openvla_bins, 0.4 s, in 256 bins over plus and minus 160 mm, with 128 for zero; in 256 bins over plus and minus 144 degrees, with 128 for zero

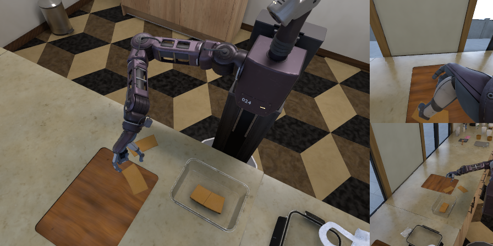R -182 141 744, 27 91 32, -84 39 -39, 43, tips 13 1 101, 13 76 100, 5 37 62, -9 33 56, -18 33 50. Camera 841, 5 -56 -83

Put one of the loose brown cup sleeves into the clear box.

125 160 175 133 128 128 103 128 134 128 128 121 127 128 128 126 128 128 126 128 128 126
